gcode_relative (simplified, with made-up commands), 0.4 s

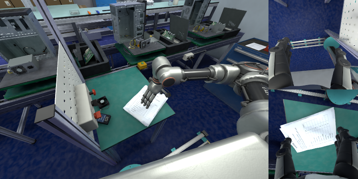R 458 -226 154, 1 0 -100, -41 91 0, 126, tips 0 -75 145, 23 74 147, 0 74 147, -23 74 147. L 421 521 466, 0 0 -100, 0 -100 0, 126, tips 0 76 145, 23 -74 147, 0 -74 147, -23 -74 147. Base. Head -14 48. Camera 127 -19 646, 65 -16 -74, -24 -97 0

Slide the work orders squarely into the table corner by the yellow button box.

T1 G91 G1 X-47.2 Y-46.1 Z-65.2 A0.1 B-0.1 C15.1 S126.1
